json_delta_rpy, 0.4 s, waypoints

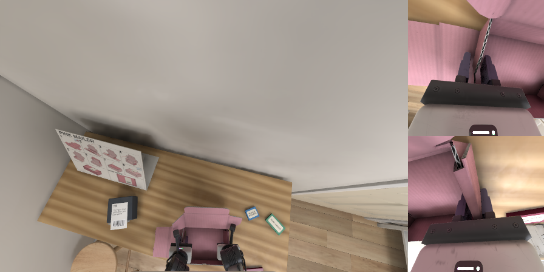R 14 -106 27, 0 0 -100, -5 -100 0, 21. L 40 100 30, 41 -2 -91, -4 -100 1, 24. Base. Head 0 69. Camera 216 0 977, 36 0 -93, 0 -100 0

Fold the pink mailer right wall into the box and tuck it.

{"right": {"position": {"x": -0.3, "y": -3.3, "z": 2.9}, "rotation": {"roll": -0.1, "pitch": 0.0, "yaw": 0.1}, "grip": 0.10}, "left": {"position": {"x": -10.4, "y": 2.7, "z": 85.2}, "rotation": {"roll": -6.5, "pitch": 13.6, "yaw": -3.8}, "grip": 0.69}, "base": {"forward": 0.0, "left": -0.1, "turn_left": 0.0}, "head": {"pan": -0.1, "tilt": 0.0}}
